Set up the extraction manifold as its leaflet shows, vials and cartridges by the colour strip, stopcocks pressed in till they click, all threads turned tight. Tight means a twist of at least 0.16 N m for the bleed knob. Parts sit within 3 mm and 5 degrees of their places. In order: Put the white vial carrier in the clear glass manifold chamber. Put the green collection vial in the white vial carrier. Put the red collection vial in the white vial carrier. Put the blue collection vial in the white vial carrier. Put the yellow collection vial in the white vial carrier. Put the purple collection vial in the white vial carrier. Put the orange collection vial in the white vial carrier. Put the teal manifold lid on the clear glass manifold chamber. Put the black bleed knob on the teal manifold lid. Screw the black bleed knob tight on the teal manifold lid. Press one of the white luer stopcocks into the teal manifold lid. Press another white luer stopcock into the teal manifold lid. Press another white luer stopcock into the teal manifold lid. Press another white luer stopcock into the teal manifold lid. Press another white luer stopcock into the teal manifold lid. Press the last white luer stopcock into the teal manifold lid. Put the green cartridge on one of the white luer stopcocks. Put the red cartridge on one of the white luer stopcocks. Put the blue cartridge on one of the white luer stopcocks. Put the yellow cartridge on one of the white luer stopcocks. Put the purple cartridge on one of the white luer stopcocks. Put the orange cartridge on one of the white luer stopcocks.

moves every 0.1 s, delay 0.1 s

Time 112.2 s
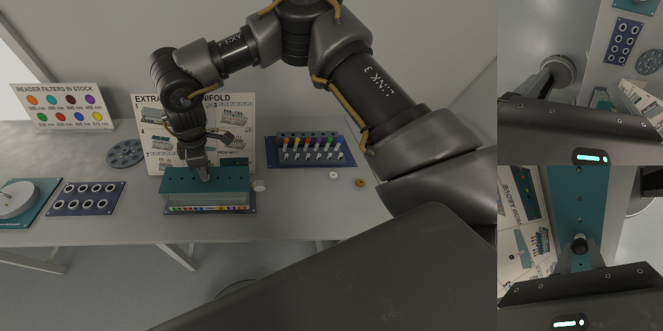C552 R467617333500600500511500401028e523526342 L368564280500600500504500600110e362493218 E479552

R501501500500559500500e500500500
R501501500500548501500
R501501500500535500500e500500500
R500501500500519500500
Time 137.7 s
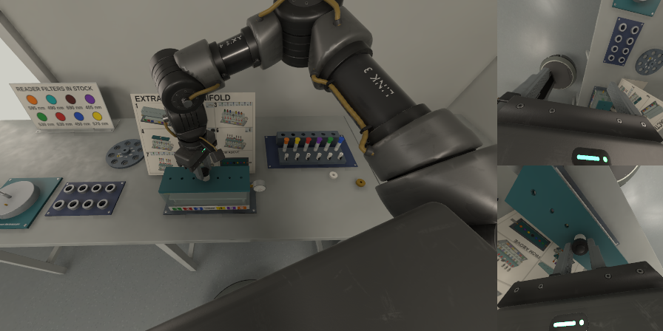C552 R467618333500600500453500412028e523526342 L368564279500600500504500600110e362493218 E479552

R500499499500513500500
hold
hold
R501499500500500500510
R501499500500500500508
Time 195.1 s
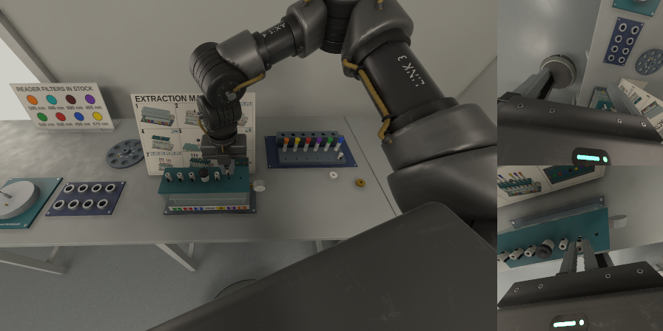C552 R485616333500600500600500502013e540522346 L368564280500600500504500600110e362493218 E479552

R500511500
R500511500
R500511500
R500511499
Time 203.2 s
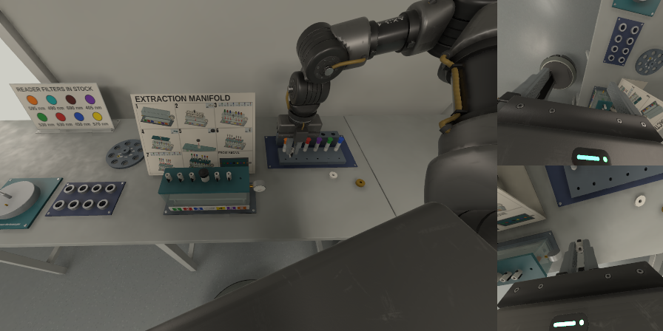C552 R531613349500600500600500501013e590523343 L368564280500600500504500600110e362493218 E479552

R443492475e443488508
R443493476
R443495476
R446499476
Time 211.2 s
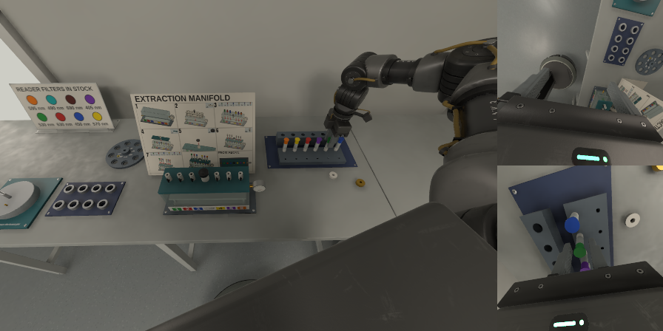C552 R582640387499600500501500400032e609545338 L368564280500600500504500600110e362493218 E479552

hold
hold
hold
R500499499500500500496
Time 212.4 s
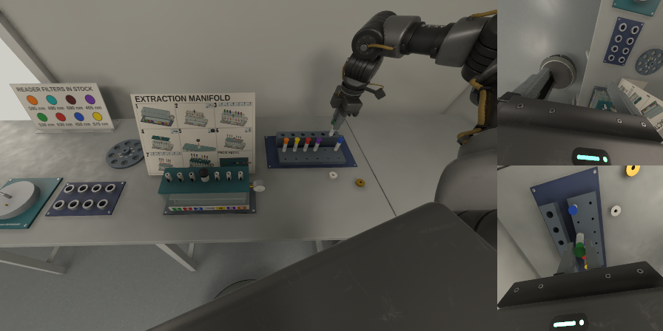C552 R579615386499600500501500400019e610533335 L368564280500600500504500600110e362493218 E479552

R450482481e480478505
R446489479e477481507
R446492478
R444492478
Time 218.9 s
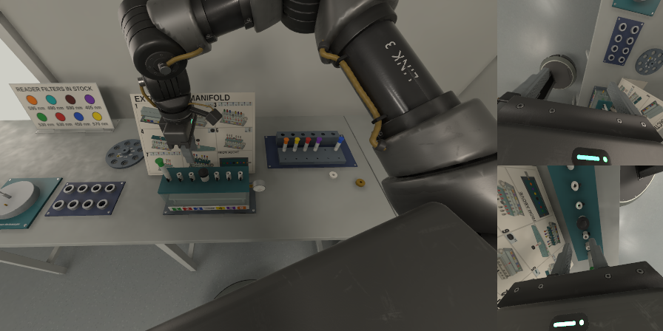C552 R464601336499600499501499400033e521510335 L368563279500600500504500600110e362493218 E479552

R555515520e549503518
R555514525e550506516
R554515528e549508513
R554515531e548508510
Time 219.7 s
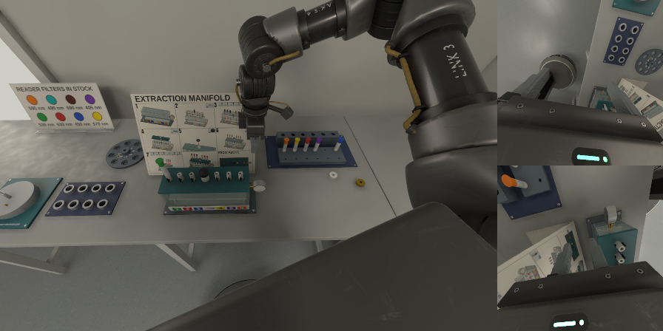C552 R507612356500600499501499400033e560516346 L368564280500600500504500600110e362493218 E479552

R553515530
R553515530
R552514531501500500500
R552514530
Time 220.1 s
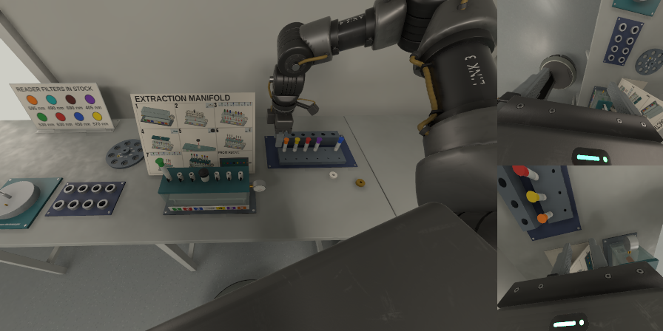C552 R528619368500600499501499400033e577522346 L368564280500600500504500600110e362493218 E479552

R552514530e534521496
R552515530e531523496
R552517530
R545517526
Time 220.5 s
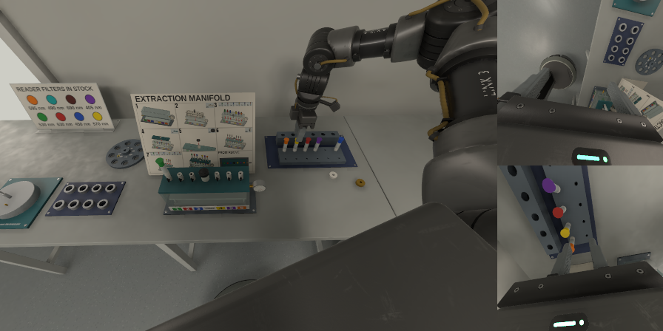C552 R548624380499600500502500400033e591530345 L368564280500600500504500600110e362493218 E479552

R532517518e512518499
R517513510e507515500
R507507504e504510500
hold
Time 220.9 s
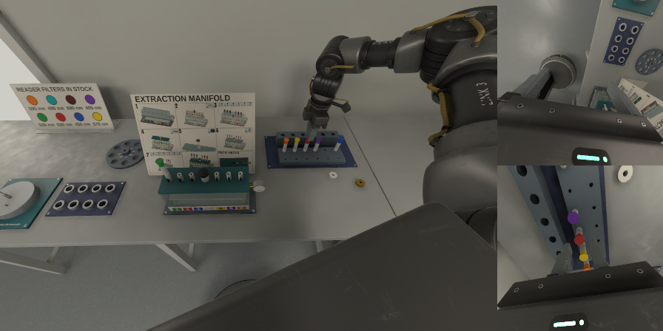C552 R560630387500600500502500400033e596536344 L368564280500600500504500600110e362493218 E479552

hold
hold
R499500500
hold
R498500500
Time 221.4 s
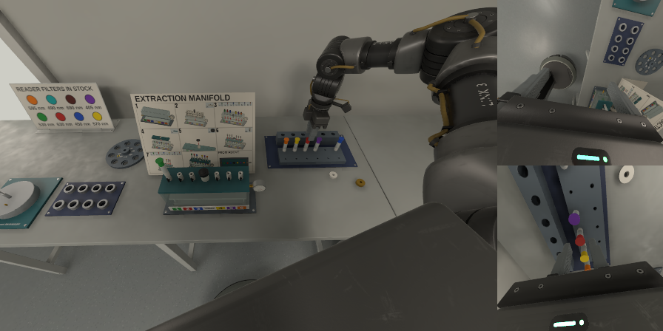C552 R560630387500600500501500400033e596537344 L368564280500600500504500600110e362493218 E479552

hold
hold
hold
R500509500
R501518500
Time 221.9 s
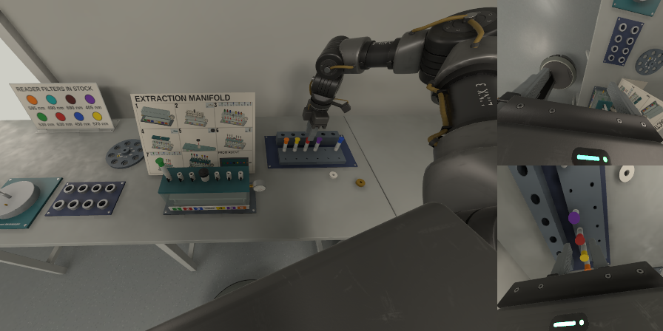C552 R560630387500600500501500400033e596537344 L368564280500600500504500600110e362493218 E479552

R501524500
R500523500
R500515500
hold
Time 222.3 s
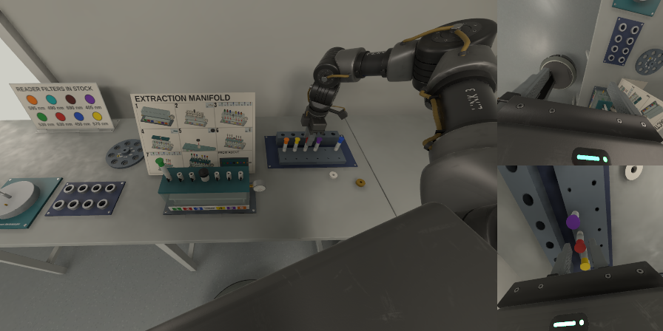C552 R560638387500600500501500400033e595541345 L368564280500600500504500600110e362493218 E479552

hold
R500500499500500500484
hold
R500500500
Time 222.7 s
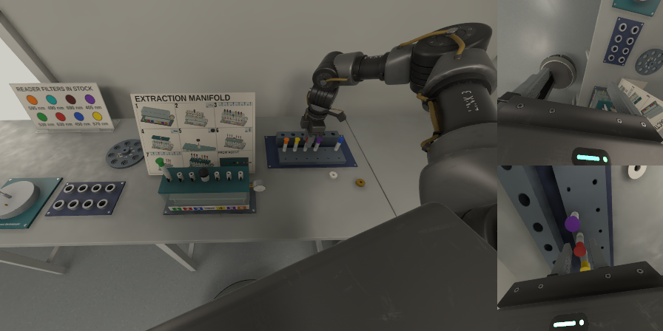C552 R560640387500600500501500400033e595542345 L368564280500600500504500600110e362493218 E479552

hold
R500500500500500500496
hold
R500498500
R500492500
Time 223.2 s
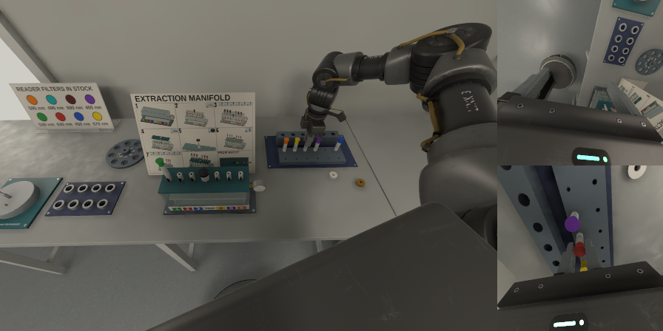C552 R560640387500600500501500400019e595542345 L368564280500600500504500600110e362493218 E479552

R500482500
R500466500
R498451499
R489445495e498468495
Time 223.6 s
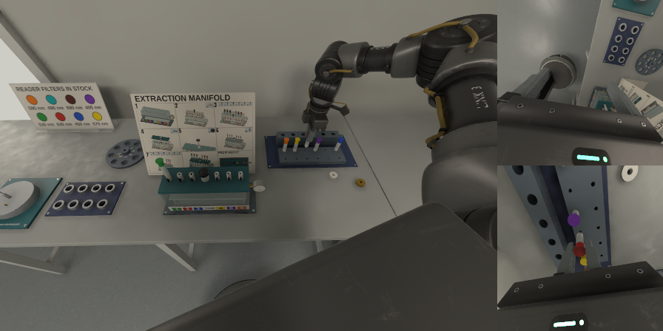C552 R560631387500600500501500400019e596539344 L368564279500600500504500600110e362493218 E479552

R477449491e491469497
R462463486e481476502
R451477483e473480505
R445486481e466480506
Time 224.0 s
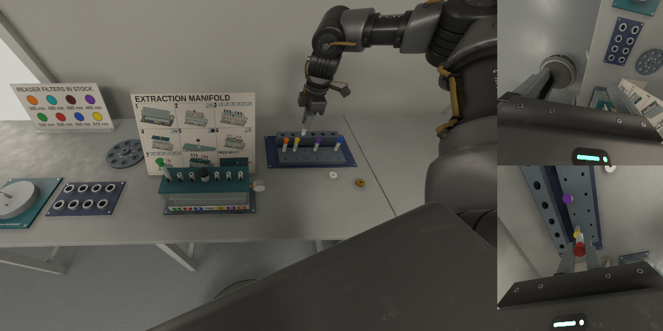C552 R549613383500600500501500400019e594528343 L368564280500600500504500600110e362493218 E479552

R444489480e463484507
R445491479e463491507
R444491479e461493506
R444491479e458493505
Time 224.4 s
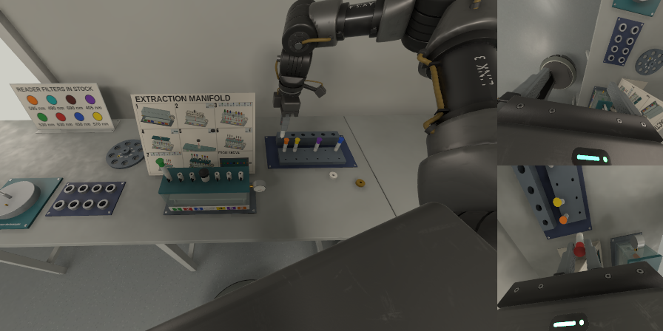C552 R527609375500600500501500400019e580522346 L368564280500600500504500600110e362493218 E479552

R444490480e455487501
R444490480e452484498
R444490479e451487496
R444490479e451492495
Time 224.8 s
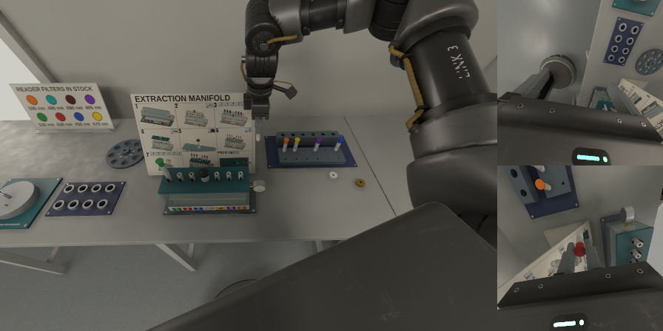C552 R505605367500600500501500400019e562517346 L368564280500600500504500600110e362493218 E479552

R444491479e451496494
R444491479e451496491
R446491478
R448491475
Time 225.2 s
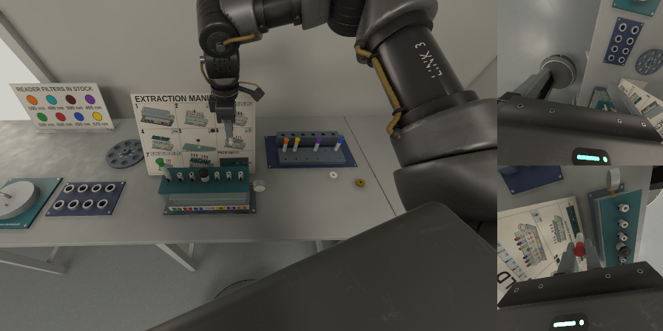C552 R483602359500600500501500400019e542514344 L368564280500600500504500600110e362493218 E479552

R449490470e454491481
R453491465e456487477
R455491461
R457493460
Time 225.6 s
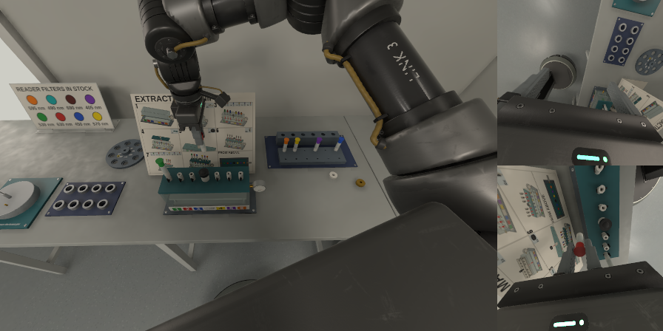C552 R463598347500600500501500400019e524511337 L368564280500600500504500600110e362493218 E479552

R459497461
R470506471
R483514482
R493512493
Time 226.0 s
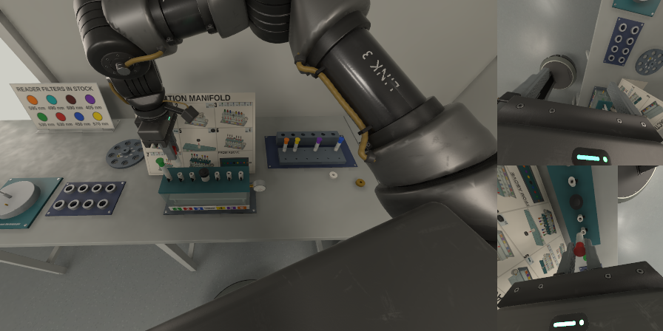C552 R449598334500600500501500400019e510512330 L368564280500600500504500600110e363493218 E479552

hold
hold
hold
hold
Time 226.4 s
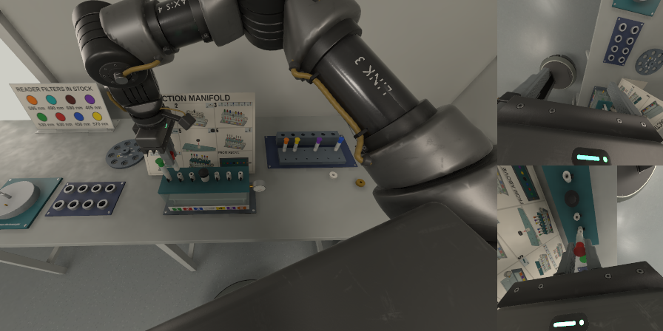C552 R448600333500600500501500400019e508514329 L368564280500600500504500600110e362493218 E479552

hold
hold
R502500500
hold
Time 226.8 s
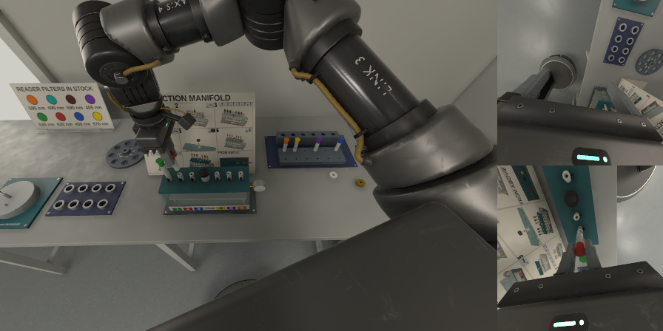C552 R448600333500600500501500400019e508514329 L368564280500600500504500600110e362493218 E479552

R501499500
hold
hold
hold
R500504500
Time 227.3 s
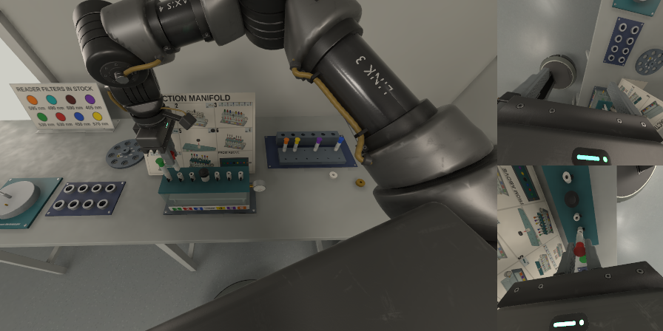C552 R448600333500600500501500400019e508514329 L368564280500600500504500600110e362493218 E479552

R499508500
R499511500
R499511500
R499510500
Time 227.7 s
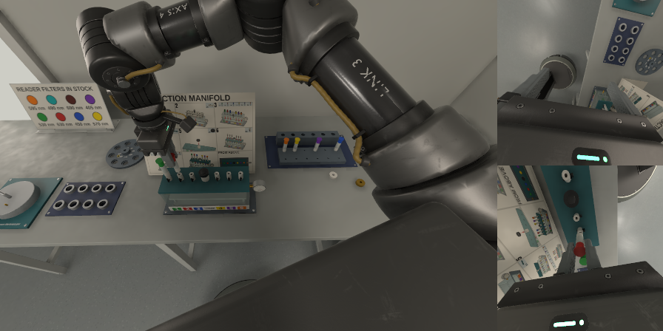C552 R448603333500600500501500400019e508516330 L368564280500600500504500600110e362493218 E479552

R500509500
R500508500
R500507500
R500504500
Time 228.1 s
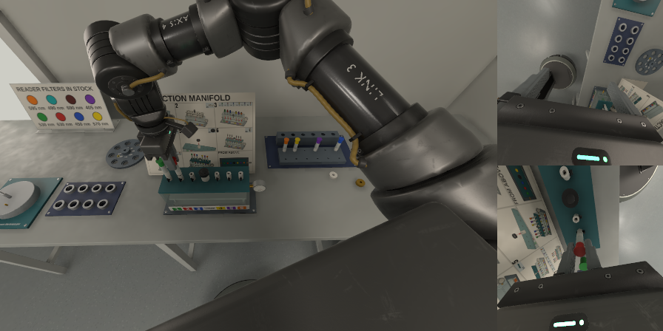C552 R448607333500600500501500400019e507518331 L368564280500600500504500600110e362493218 E479552

R500503500
hold
hold
R500503500500500499511
Re498499498
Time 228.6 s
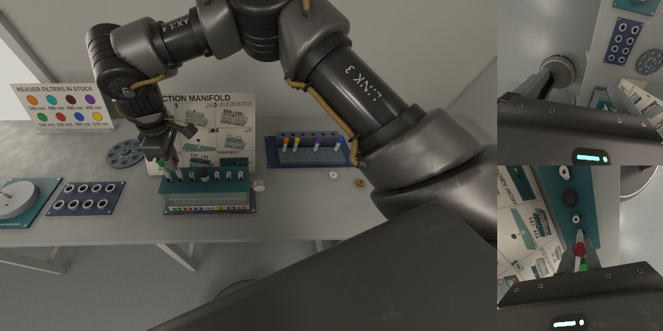C552 R447607333500600500501500400019e507519331 L368564280500600500504500600110e362493218 E479552

hold
hold
R501496500
R501491500
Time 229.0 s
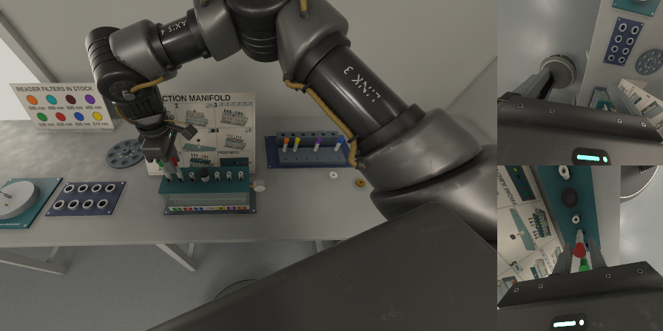C552 R448608333501600500501500400030e506519330 L368564280500600500504500600110e362493218 E479552

R501482500
R500474500
R510474505500500500503
R528483515
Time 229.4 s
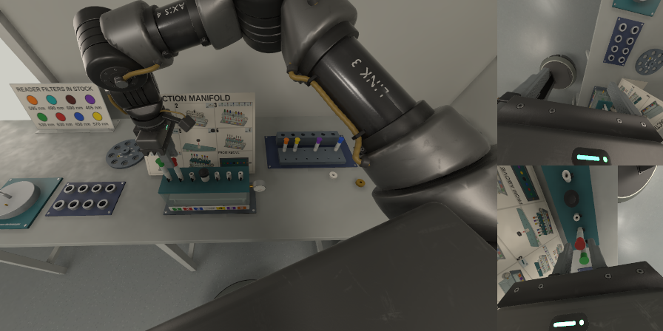C552 R448600333500600500501500400030e507515329 L368564280500600500504500600110e362493218 E479552

R545495524e543491521
R553505529e549496524
R555511529e549500523
R554513529e549504522
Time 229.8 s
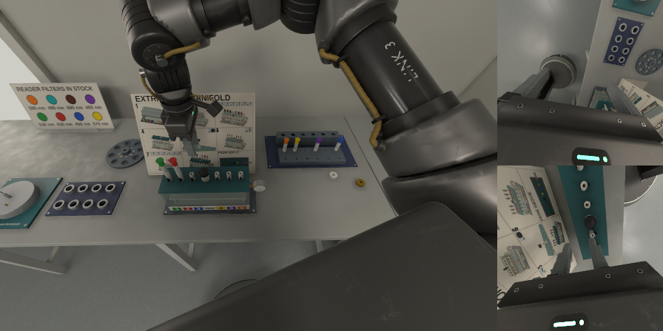C552 R464599342500600500501500400033e521511335 L368564280500600500504500600110e362493218 E479552

R552513528e549505519
R552512528e548506515
R553512528500500500500e547506512
R554512528e548507510
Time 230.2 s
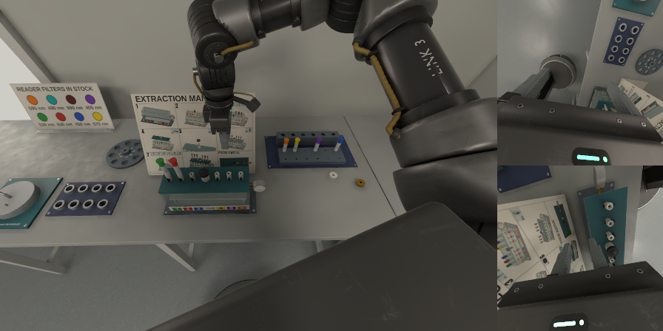C552 R486604353500600500501500400033e541513343 L368564280500600500504500600110e362493218 E479552

R553512528e545506507
R554513528
R553512527
R555512525
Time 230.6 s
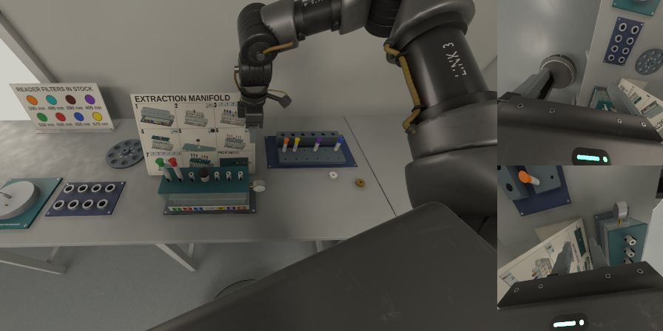C552 R506609364500600500501500400033e559515346 L368564280500600500504500600110e362493218 E479552

R555512522
R558512519
R558512517
R558512515
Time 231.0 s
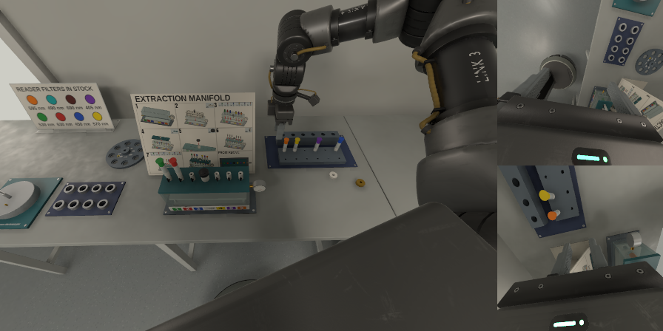C552 R529614372500600500501500400033e576520346 L368564280500600500504500600110e362493218 E479552

R557512514
R558512514
R559513514
R559513514e538520488
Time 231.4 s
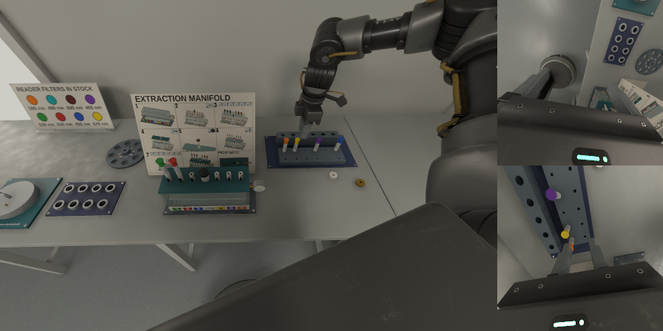C552 R551619378500600500501500400033e593525342 L368564280500600500504500600110e362493218 E479552

R559513514
R559512514
R558512514
R557514514e522518490
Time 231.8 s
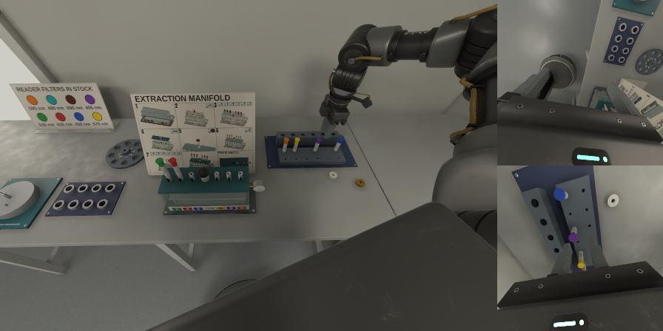C552 R575624383500600500501500400033e606531337 L368564280500600500504500600110e362493218 E479552

R549515512
R535516508
R520513505
hold
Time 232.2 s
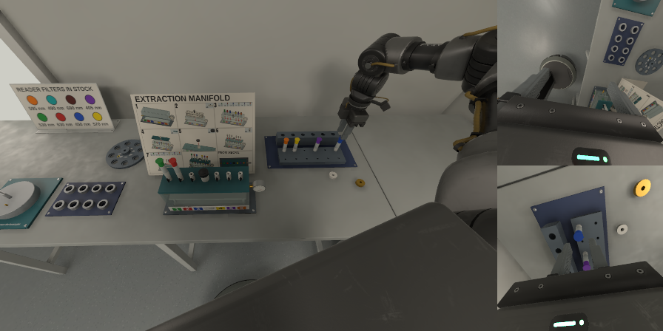C552 R591629387500600499501499400033e613538334 L368564280500600500504500600110e362493218 E479552

R501501500
hold
hold
R500509500
